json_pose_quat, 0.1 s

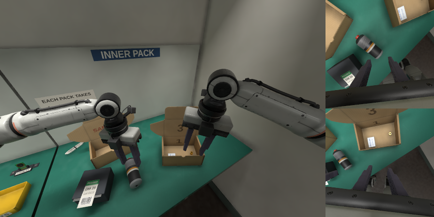R 436 -68 244, 5 10 -99, -14 -98 -10, 49. L 397 173 173, -4 -11 -99, -9 -99 11, 54. Base. Camera 159 12 589, 84 11 -53, 13 -99 0
{"right": {"position": [0.436, -0.068, 0.244], "rotation": [0.051, -0.996, 0.073, -0.023], "gripper": 0.049}, "left": {"position": [0.397, 0.173, 0.173], "rotation": [0.055, 0.997, -0.048, -0.016], "gripper": 0.054}, "base": [0.000, 0.000, 0.000]}

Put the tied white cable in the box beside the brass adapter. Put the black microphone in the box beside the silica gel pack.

{"right": {"rotation": [0.052, -0.996, 0.073, -0.025]}, "left": {"rotation": [0.054, 0.997, -0.048, -0.016]}, "base": [0.021, 0.001, 0.066]}
